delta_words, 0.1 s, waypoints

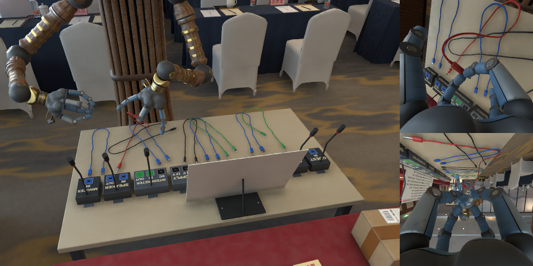R -502 747 1178, 89 41 18, 15 -65 75, 38, tips 0 -28 179, 29 0 179, 0 29 179, -29 0 179. L -280 820 1205, -48 87 -9, 15 18 97, 0, tips 0 4 160, 115 0 177, 1 -14 160, -115 0 177. Base. Camera 965, 0 60 80, 100 0 0

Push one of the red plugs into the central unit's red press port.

R right 62 down 7 away 7 tipright 3 open 1i500500500m500500499r500500500 L right 8 up 16 away 7 tipaway 6 ccw 10 tipleft 4t500487488i501500500m499521481r500500500 B500500500
